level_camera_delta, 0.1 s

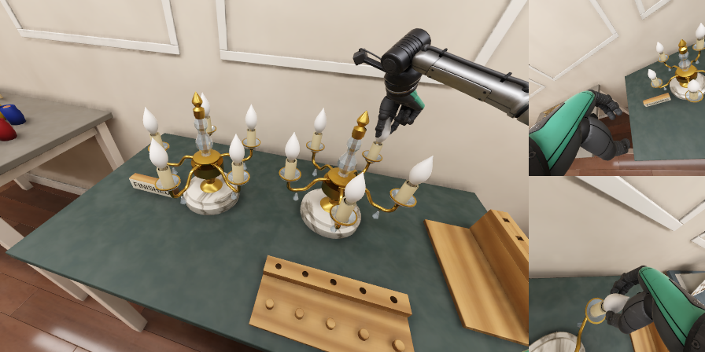R 339 269 522, -2 100 -1, 81 2 58, 28, tips 15 25 124, 24 67 125, 7 68 125, -10 41 57, -21 41 52. L -431 56 284, 0 100 0, 4 0 -100, 43, tips 15 -18 124, 24 -76 125, 6 -76 125, -10 -40 66, -21 -39 59. Base. Head -14 32. Camera 517, 3 65 76, 100 -4 0

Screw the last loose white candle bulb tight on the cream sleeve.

R500500500499500500485t501513497i499494498m500493498r499500500l500500500 L501499499500500500499t500500500i500500500m500500500r500500500l499500500 B500500500
